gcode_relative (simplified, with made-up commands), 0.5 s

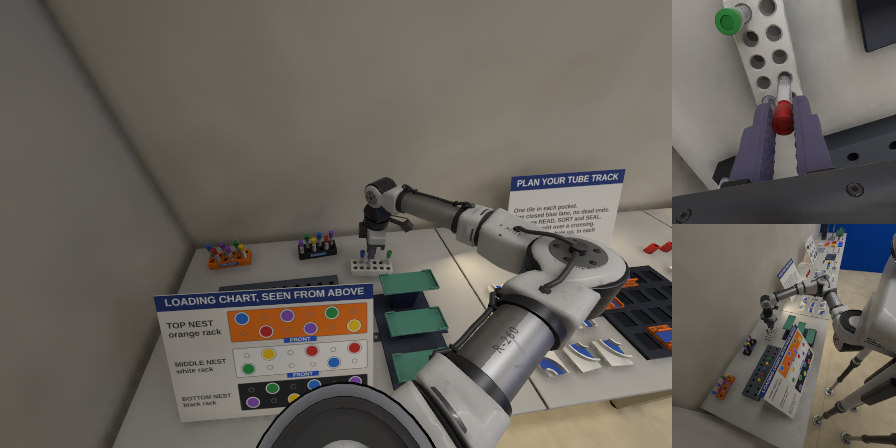R 743 -55 907, 0 2 -100, -100 -8 0, 15. Base. Camera 253 8 1465, 74 7 -67, 9 -100 0

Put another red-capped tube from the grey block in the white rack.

G91 G1 X0.7 Y0.1 Z-27.0 A0.0 B0.0 C0.0 S10.8
